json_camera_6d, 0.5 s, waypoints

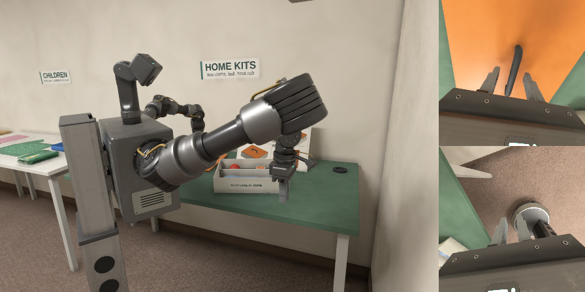R 204 162 860, 5 96 28, -47 28 -84, 20. L -127 59 1747, 5 96 29, 92 7 -38, 51. Base. Camera 594, -5 -96 -29
{"right": {"position": [0.204, 0.162, 0.860], "rotation": [0.882, 0.090, -0.463, -0.469, 0.275, -0.839], "gripper": 0.020}, "left": {"position": [-0.127, 0.059, 1.747], "rotation": [0.382, -0.283, 0.880, 0.923, 0.066, -0.380], "gripper": 0.051}, "base": [0.000, 0.000, 0.000]}

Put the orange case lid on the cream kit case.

{"right": {"position": [0.204, 0.162, 0.860], "rotation": [0.882, 0.089, -0.463, -0.469, 0.275, -0.839], "gripper": 0.020}, "left": {"position": [-0.127, 0.065, 1.749], "rotation": [0.382, -0.283, 0.880, 0.923, 0.064, -0.380], "gripper": 0.051}, "base": [0.000, 0.000, 0.000]}
